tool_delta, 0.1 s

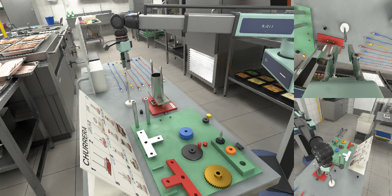R -144 317 949, 1 100 0, -57 1 82, 29. Base. Camera 568, -5 49 87, 100 9 0

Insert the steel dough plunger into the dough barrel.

R509508498499501502500 B500500500
